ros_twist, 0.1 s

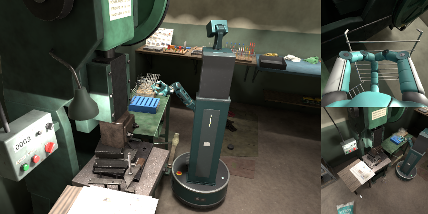R -84 444 1082, -46 77 44, 79 13 60, 0, tips 0 -7 136, 7 4 137, -9 5 136. Base. Camera -1640 205 1754, 88 10 -47, 12 -99 3

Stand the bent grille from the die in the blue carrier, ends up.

twist: {linear: {x: 0.164, y: 0.146, z: -0.059}, angular: {x: -0.90, y: 1.14, z: -0.41}}
gripper: {position: 0.000}
thumb: {thumb_x: 0.000, thumb_y: 0.000, thumb_z: 0.000}
index: {index_x: 0.000, index_y: 0.000, index_z: 0.000}
middle: {middle_x: 0.000, middle_y: 0.000, middle_z: 0.000}
cmd_vel: {linear: {x: 0.000, y: 0.000}, angular: {z: 0.00}}
